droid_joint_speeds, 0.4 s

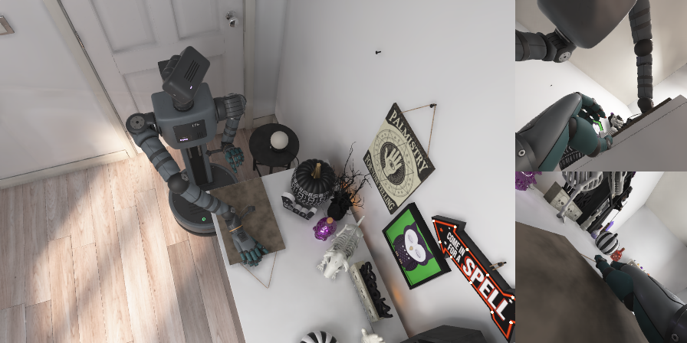R joints 80 -17 -143 52 -164 47 -57, 593 116 741, 52 2 -85, 81 29 50, 0, tips 65 96 80, 23 81 105, 4 86 111, -13 79 106, -31 68 91. L joints -43 17 -30 76 23 104 -25, 168 162 764, 100 7 0, 0 0 -100, 36, tips 16 -21 124, 21 -72 125, 4 -73 125, -12 -72 122, -27 -74 109. Torso joints 650. Camera 984 -20 2317, -44 16 -89, 30 96 2

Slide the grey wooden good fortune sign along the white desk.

[0.10, 0.08, 0.14, 0.65, 0.02, 0.65, 0.06, 1.00, 0.000, 0.000, 0.000, 0.000, 0.000, 0.000, 0.002, -0.003, 0.000, 0.000, 0.000, 0.000, 0.000, 0.000, 0.000, -0.01, 0.00, 0.00, 0.02, 0.00, -0.01, 0.00, 0.82, 0.001, -0.017, -0.003, 0.000, 0.013, -0.003, 0.000, 0.006, -0.001, 0.000, 0.000, 0.000, 0.000, 0.000, 0.000, -0.002]
